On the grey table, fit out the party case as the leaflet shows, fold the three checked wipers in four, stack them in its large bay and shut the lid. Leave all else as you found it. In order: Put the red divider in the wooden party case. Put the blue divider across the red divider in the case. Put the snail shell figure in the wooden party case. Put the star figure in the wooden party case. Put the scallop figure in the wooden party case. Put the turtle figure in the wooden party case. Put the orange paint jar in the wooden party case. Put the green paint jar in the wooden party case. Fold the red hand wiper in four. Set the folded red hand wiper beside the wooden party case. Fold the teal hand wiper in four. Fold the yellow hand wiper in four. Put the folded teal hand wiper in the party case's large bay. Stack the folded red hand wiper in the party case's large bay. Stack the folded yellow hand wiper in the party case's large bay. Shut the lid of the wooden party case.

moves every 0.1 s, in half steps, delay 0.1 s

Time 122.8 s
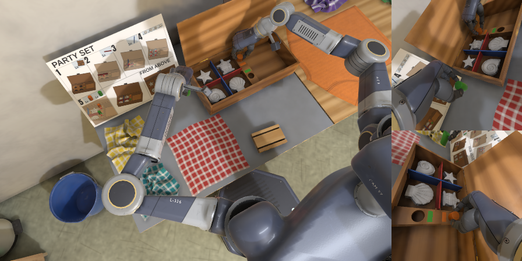C572 R542716402500600500400500494011t514528624i516563625m507545563r490543556l478541551e632666365 L489700357500600500481500402011t514472624i515437625m507455562r490457556l478458551e457647258

Rt500496500i500504500
Rt501494500i500507500m500499505r500498504l500500503
Rt501496500i499505500m500500506r500499503l500499503
Ri499503500m500500506r500498507l501498506
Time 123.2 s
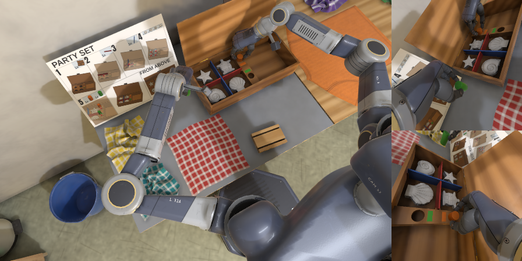C572 R542716402500600500400500494018t514523624i516568625m507544564r490542557l478541552e632666365 L489700357500600500481500402011t514472624i515437625m507455562r490457556l478458551e457647257

Ri499501500m500500506r500500504
Rm500499505r500500504l500500503
Rm500500502r500500502l500500502
Rm500500502r500500502l500500502
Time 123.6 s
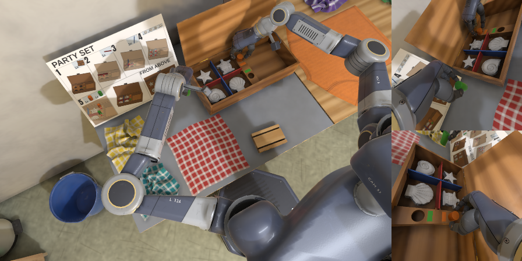C572 R542716402500600500400500494021t514521624i515572625m507544573r490541563l479539557e632666365 L489700357500600500481500402011t514472624i515437625m507455562r490457556l478458551e457647257

hold
Rt501500500r500499501
Rr500499501
hold
R501496497t500499500i500501500
R501480497
R501462497t500498500i500502500e501476502
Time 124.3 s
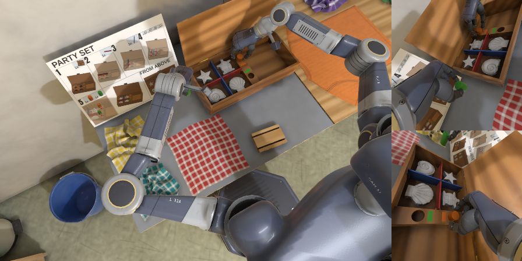C572 R542715402500600499400500494022t515521624i515572625m507543574r490540566l478539559e632666365 L489700357500600500481500402011t514472624i515437625m507455562r490457556l478458551e457647257

R509448489500498500500e511470501
R521444479500496500500i500502500e521472500
R536458461500492500500e542482493
R552476446500488500500t500499500
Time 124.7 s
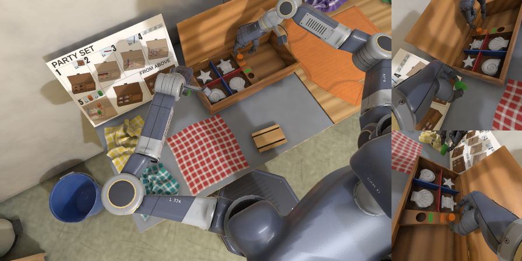C572 R545705399500600500400500492025t515519624i515574625m507544574r490540566l478539559e635660365 L489700357500600500481500402011t514472624i515437625m507455562r490457556l478458551e457647257

R560486439500488500500
R562488436500488500500i500501500
R561490434500486500500e562500476
R561490434498486501500t500499500
